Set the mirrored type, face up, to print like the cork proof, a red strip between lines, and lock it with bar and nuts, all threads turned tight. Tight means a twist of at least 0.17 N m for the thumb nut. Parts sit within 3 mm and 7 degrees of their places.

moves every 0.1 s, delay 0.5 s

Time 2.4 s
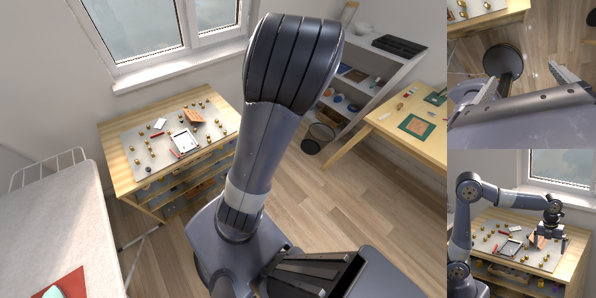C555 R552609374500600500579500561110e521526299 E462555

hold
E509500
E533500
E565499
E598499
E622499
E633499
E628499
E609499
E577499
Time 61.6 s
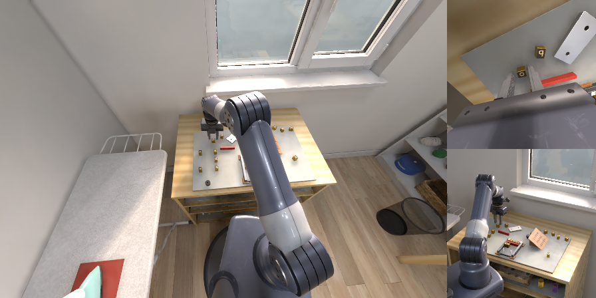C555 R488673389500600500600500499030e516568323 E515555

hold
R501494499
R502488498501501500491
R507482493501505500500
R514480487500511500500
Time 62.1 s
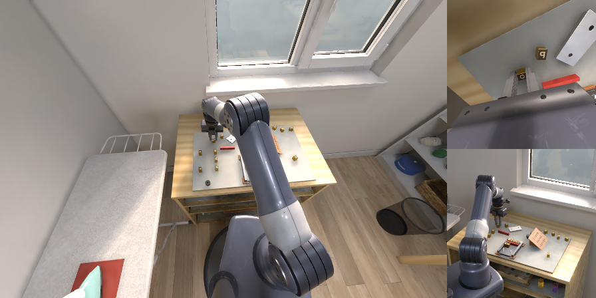C555 R488674389500600499600500499019e515569324 E515555

R528483477499522500500
R540489467500531500500
R546494461500536500500
R547495460500537500500
R547496460499538500500
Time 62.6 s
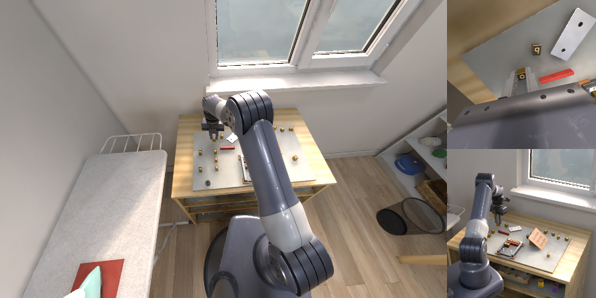C555 R491668386500600500600500490019e518562320 E515555

R547496460499538500500
R547496460500537499500
R547496461500537499500
R541496466499532500500
R533498473499526500500
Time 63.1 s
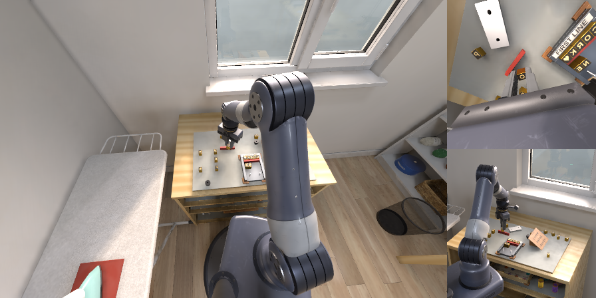C555 R514665367499600500573500432019e530546309 E515555

R522500481500518499500
R514501488500510499500
R507500494500505500500
hold
R500499500500500500500
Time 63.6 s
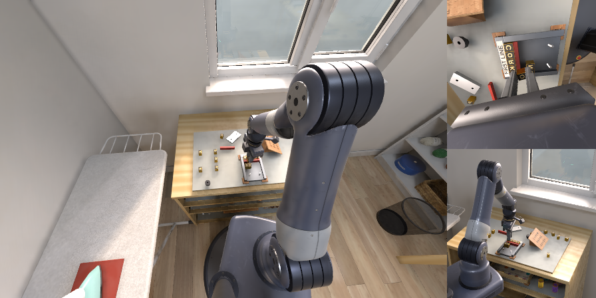C555 R536663348499600500519500402019e541536298 E515555

hold
R500501500
R500505500
R500510500
R500512499
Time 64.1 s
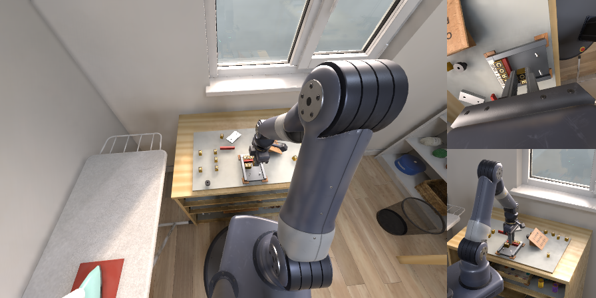C555 R540663345500600500509500400019e543535296 E515555

R500512499
R499509501
R498507501
R498504501
R499502501500500500510
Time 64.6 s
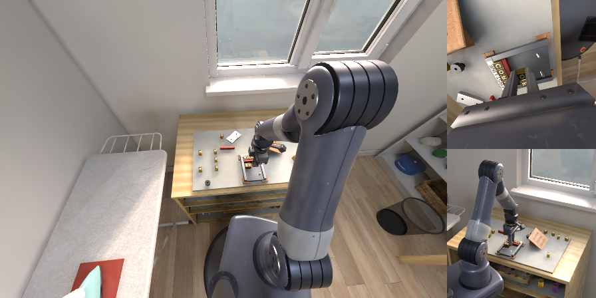C555 R540667345500600500509500400019e543537299 E515555

R500500500500500500504
hold
hold
hold
hold
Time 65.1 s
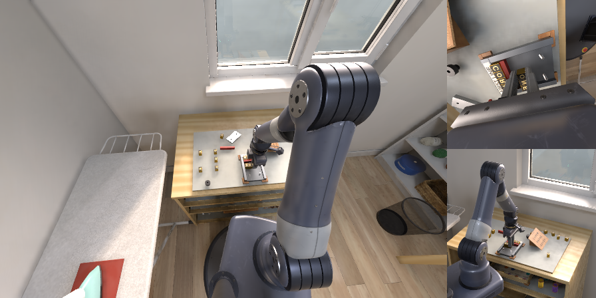C555 R539671346500600500509500400023e542539303 E515555

hold
hold
hold
R500500499
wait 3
R501495499
R501488499
R501477500
R503467503
R514464515500499500500
R526471530500498500507
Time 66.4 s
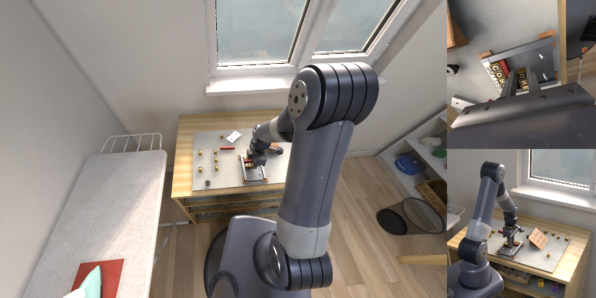C555 R539670346500600500509500400023e542539302 E515555

R536489542500498500500
R541506547500498500500
R543515549500497500500
R543516549500497500500
R543516549501498500500
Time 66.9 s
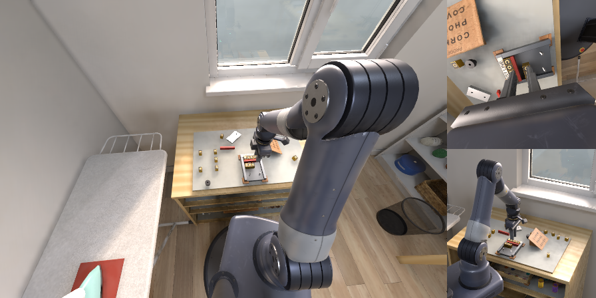C555 R545655353500600500511500401023e545534295 E515555

R543515549501498500500
R543515548501497499500
R542515547501497499500
R534513540
R526510531501498500500
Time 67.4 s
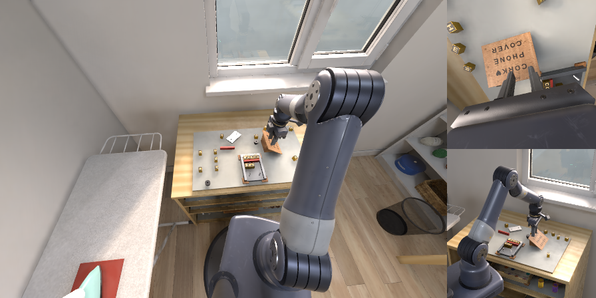C555 R567662379499600499515499401030e557550314 E515555

R518507520
R511505513
R505502506
hold
R501499499
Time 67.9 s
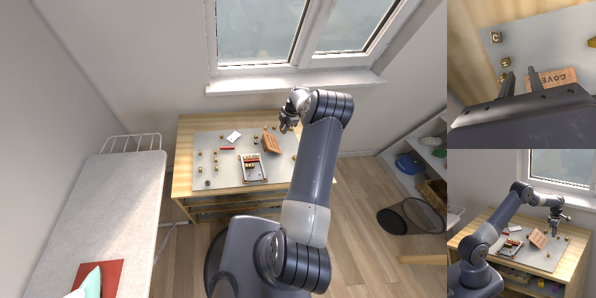C555 R587669402500600499519500402030e567572329 E515555

hold
R500499500
R499500502
R499502504
R499507505
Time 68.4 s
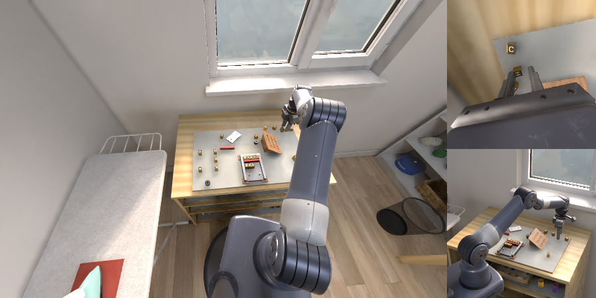C555 R590671405500600500520500402030e569577331 E515555

R499510504
R499508502
R500504500500500500482
hold
hold
hold
